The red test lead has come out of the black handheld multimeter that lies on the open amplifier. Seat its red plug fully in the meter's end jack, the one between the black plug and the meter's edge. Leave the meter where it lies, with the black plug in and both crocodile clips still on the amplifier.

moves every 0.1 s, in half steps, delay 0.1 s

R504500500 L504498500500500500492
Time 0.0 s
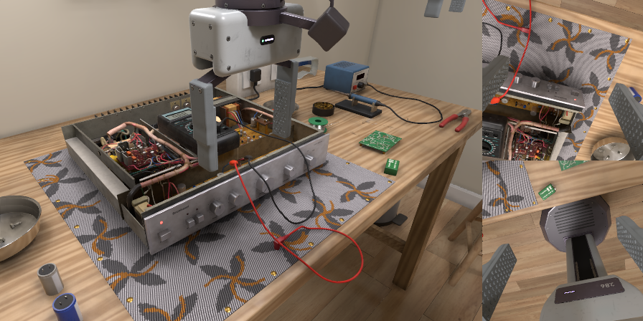C531 R594526420500600500573500568104e655460432 L504552338500600500427500432104e556472303

L510502507498510501500
L521510517498526501486
L529516524496536500500
L531518525496540500488
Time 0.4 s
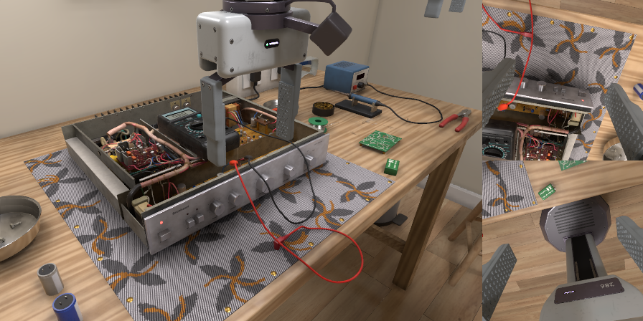C531 R594526420500600500573500568104e655460432 L507554341500600498418499443088e556471304

R502498499 L529520524496540500500e491504509
L529522524496540502488e486510504
L526526523496540500500e483512506
L525528521496540500489
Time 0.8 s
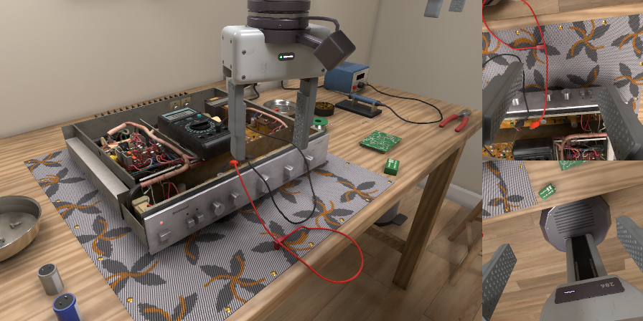C531 R594526420500600500573500568104e655460431 L512558346499600495406497466072e555472304

L523530520496540500500e482514508
L522530519496540502488e476520505
L521532517496540500500e477520506
L519536513496540500488e482512513
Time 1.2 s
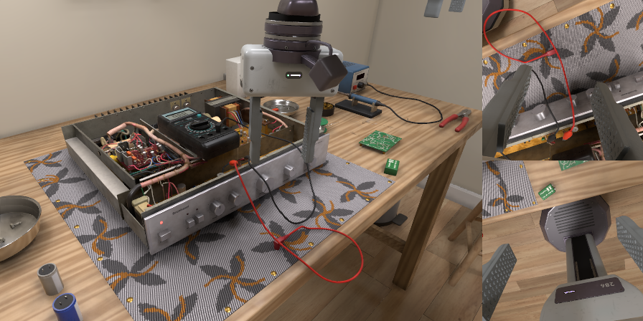C531 R594525421500600500573500568104e655460431 L516564350497600493400496494056e552474305

L517538512496538500500e483510517
L514538511496538502488e480514514
R504500500 L512538512496540502500e477518513
L510540508496540500488e478518515
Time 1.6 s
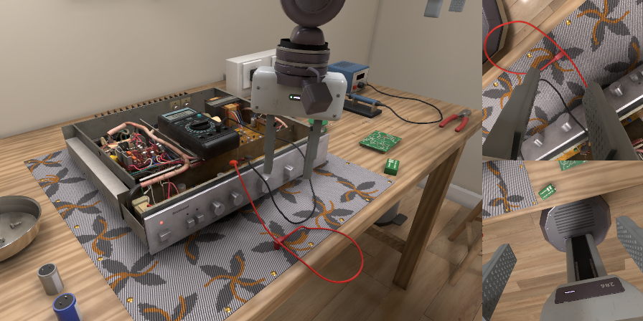C531 R594525420500600500573500568104e655460431 L518573352494599490402497522039e548477308

L510540507496540500500
L509540505496540500490
L509540505496540500500
L506540504496540500500
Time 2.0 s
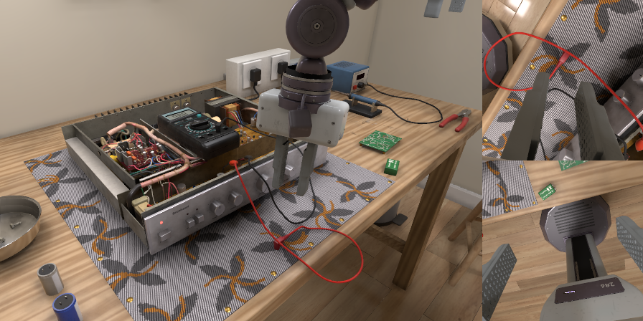C531 R594526420500600500573500568104e655460431 L520581354492599489413498548024e544480311

L504542505496540502500
L503542503496540502500
L505544502498530501500
L504548500498516501500
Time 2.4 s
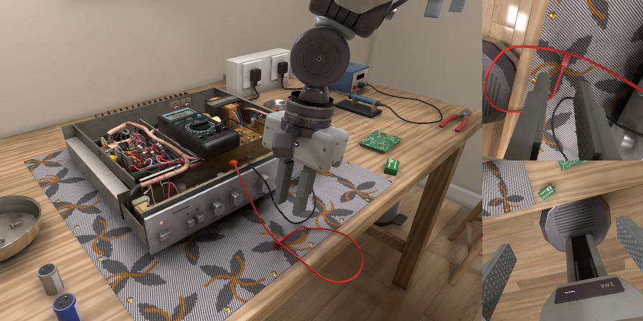C531 R594526420500600500573500568104e655460431 L520590355488599489430500571024e541483314

L504540500
hold
L503502501
hold
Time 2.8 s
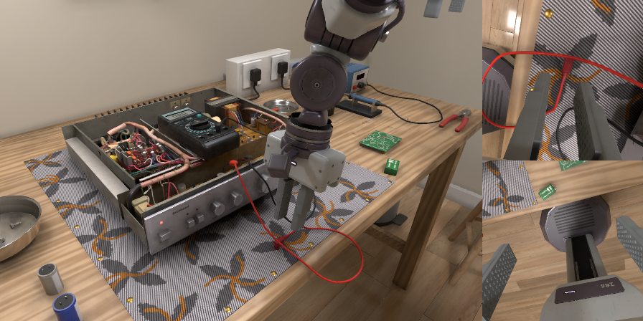C531 R594526420500600500573500568104e655460431 L520597355488599489433500574024e537487317

hold
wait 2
L503496501
hold
hold
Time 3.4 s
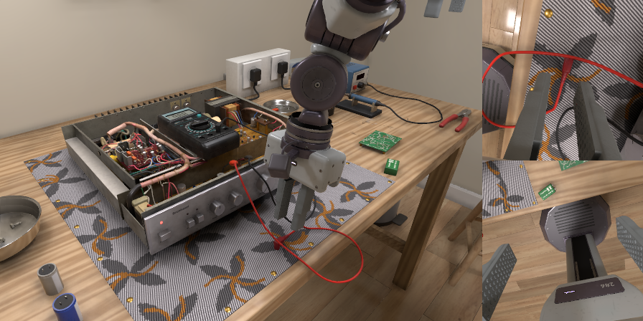C531 R594526420500600500573500568104e655460431 L520597355488599489432500574024e537487317

hold
L500518500497502503500
L498536501494502507500e476528529
L495544498e470544521
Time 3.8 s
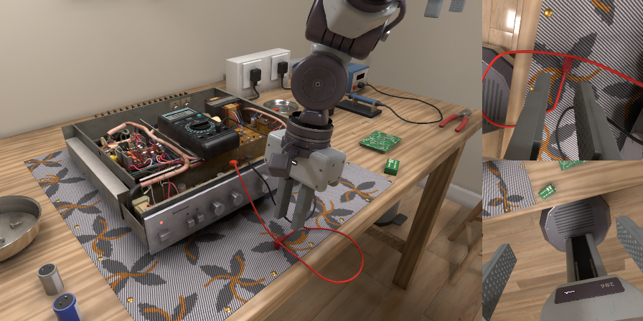C531 R594525420500600500573500568104e655460431 L520599355486598488433500574024e536489320

L493540494497500503500e475540507
L490528489
L493514490
L495504494
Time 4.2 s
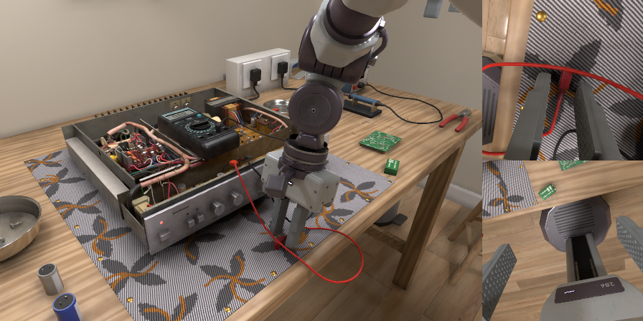C531 R594526420500600500573500568104e655460431 L518607353484598486433500574024e532495320

hold
hold
L503498501500500500476
hold
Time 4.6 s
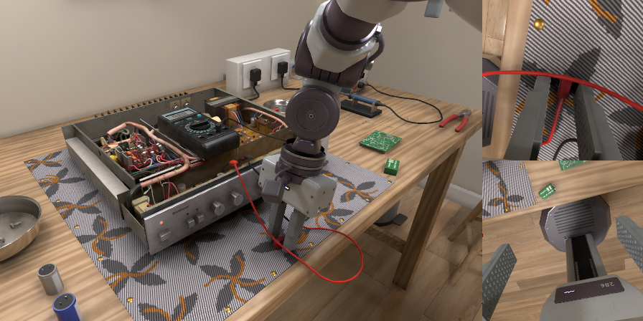C531 R594526420500600500573500568104e655460431 L517607353484598486433500574024e532495320

hold
hold
hold
hold
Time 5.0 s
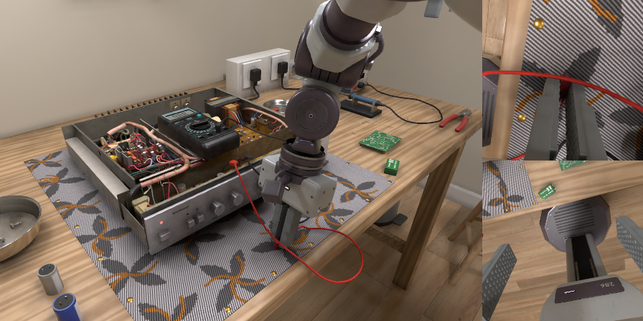C531 R594526420500600500573500568104e655460431 L517607353484598486433500574009e532495320

hold
hold
hold
hold
L512480508
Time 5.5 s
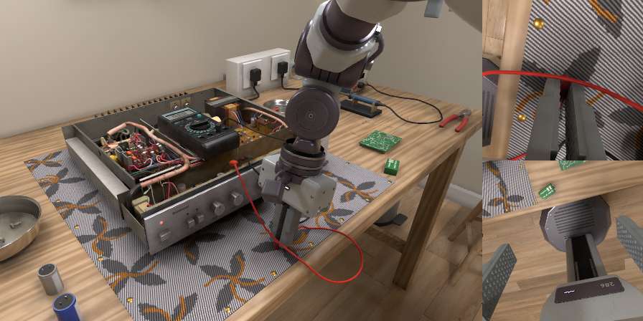C531 R594526420500600500573500568104e655460431 L517607353484598486433500574008e532495320

L521458517500502500500
L523432520500508500500
L518416516500516500500
L508406512500526500500e531460468
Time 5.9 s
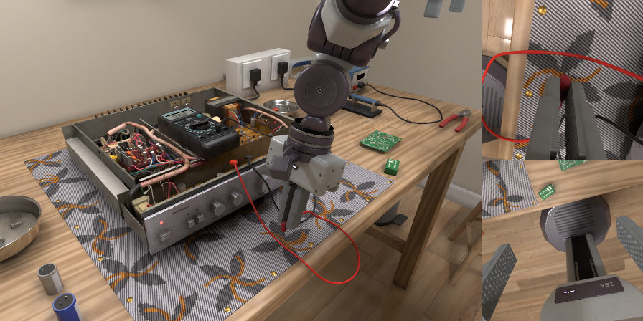C531 R594526421500600500573500568104e655460431 L520598356483598487436500577008e535490320

L500402513498536501500e526472461
L491404518498540501500e526474470
L485408525498540501500
L476414540500540500500
